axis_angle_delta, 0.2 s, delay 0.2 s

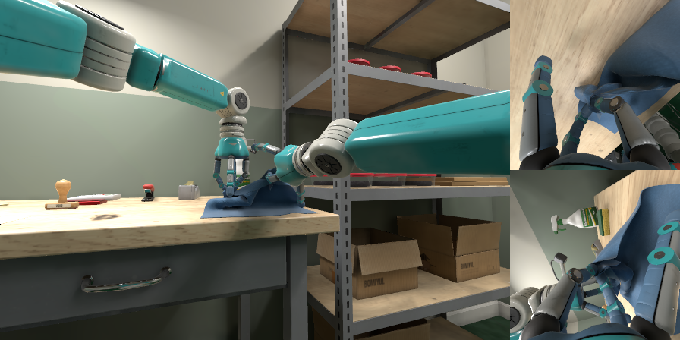R 646 250 993, 63 77 -14, -67 44 -60, 0, tips 0 -4 125, 100 0 105, 0 9 125, -75 0 122. L 623 355 954, 6 3 -100, 51 -86 1, 0, tips 0 1 121, 78 0 121, 0 -12 121, -78 0 121. Camera 157 42 975, 88 47 5, 47 -88 0

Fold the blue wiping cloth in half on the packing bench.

right position: 0.3 -0.3 -0.2; rotation: -0.82 -0.55 0.15 2.6; thumb: 0.0 1.6 -1.0; index: 0.1 0.0 -0.1; middle: 0.0 -2.3 -1.4; ring: 0.0 0.0 0.1
left position: -1.7 -1.2 -0.1; rotation: -0.10 0.19 0.98 4.6; thumb: 0.0 -2.0 -1.6; index: 0.0 0.0 0.0; middle: 0.0 3.1 -2.4; ring: 0.0 0.0 0.0
